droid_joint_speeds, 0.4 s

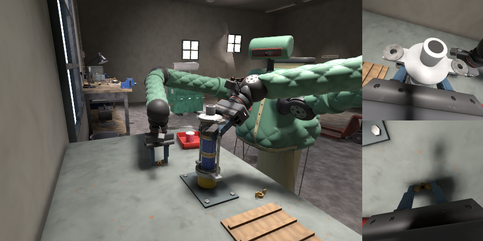R joints 103 14 -106 89 -77 78 -16, 791 117 18, 0 0 -100, 100 -5 0, 43. L joints -32 116 38 132 57 -52 75, 712 325 190, 79 -6 -62, -7 -100 0, 58. Torso joints 465. Camera 1056 787 391, -46 -85 -27, -88 47 1

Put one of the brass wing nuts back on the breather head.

[0.00, 0.00, 0.00, 0.00, 0.00, 0.00, 0.00, 0.68, -0.08, -0.01, -0.03, 0.03, -0.14, 0.02, 0.09, 0.53, 0.000]
